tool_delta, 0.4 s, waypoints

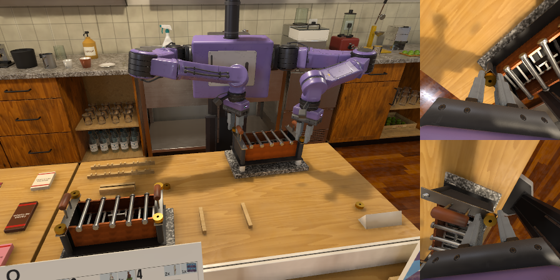R 100 496 973, 0 100 0, -68 0 73, 32. L 349 497 892, 0 100 0, -74 0 67, 24. Base. Camera 636, 0 49 87, 100 0 0

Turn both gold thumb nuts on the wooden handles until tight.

R499500500500500376500 L499500499500500376515 B500500500
